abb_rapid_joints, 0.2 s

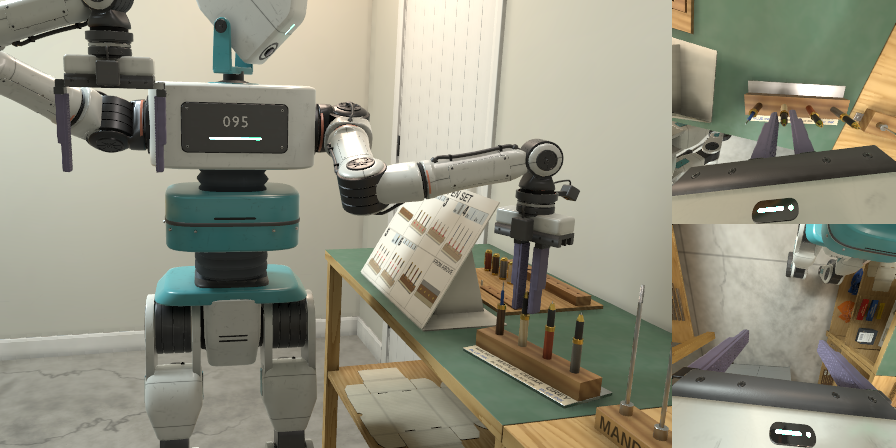R joints 126 49 -90 113 -57 105 -112, 350 -200 351, 0 0 -100, 0 100 0, 128. L joints 74 -10 75 93 -75 -102 -142, 417 496 117, 0 0 -100, 88 47 0, 21. Torso joints 389. Base. Camera 1437 -66 486, -96 20 -21, 20 98 3
T_ROB_R: MoveAbsJ [125.9,48.7,-90.2,112.6,-57.0,104.7,-111.7], vmax, fine, tool0;
T_ROB_R: g_MoveTo 128.0;
T_ROB_L: MoveAbsJ [74.5,-9.5,75.4,93.4,-75.2,-102.4,-142.3], vmax, fine, tool0;
T_ROB_L: g_MoveTo 21.2;
Set_torso [389.2];
Set_base [0.0,0.0,0.0];

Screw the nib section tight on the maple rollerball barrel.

T_ROB_L: MoveAbsJ [75.8,-9.7,76.7,93.3,-76.6,-101.4,-116.1], vmax, fine, tool0;
Set_base [0.2,0.0,0.0];
